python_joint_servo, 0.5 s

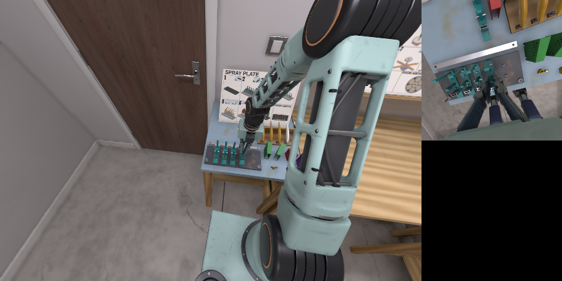R joints -3 35 8 121 -11 25 16, 435 70 84, 0 0 -100, 5 -100 0, 9. Torso joints 434. Base. Camera -8 149 741, 57 11 -81, 19 -98 0
arm.servo_j([-0.046, 0.605, 0.144, 2.106, -0.187, 0.440, 0.282])
arm.gripper.move(0.009)
torso.move(0.434)
base.move(0.000, 0.000, 0.000)

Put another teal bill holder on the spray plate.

arm.servo_j([-0.049, 0.618, 0.140, 2.104, -0.190, 0.430, 0.284])
arm.gripper.move(0.000)
